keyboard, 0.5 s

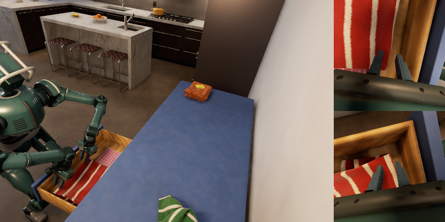R -500 1006 652, -32 91 -27, -89 -18 43, 28. L -426 1008 837, -30 92 -24, -89 -18 42, 28. Base. Camera 1761, 6 57 82, 100 -10 0

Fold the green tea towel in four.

R> d3 r30 k1 l1 L> d3 r30 s1 l1
